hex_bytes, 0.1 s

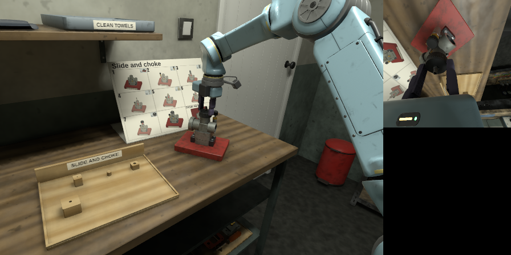R 77 270 723, 1 100 0, 62 0 -78, 40. Base. Camera 420, 2 42 91, 100 -6 0

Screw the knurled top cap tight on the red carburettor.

7CF7F78007FC802A81922800800800
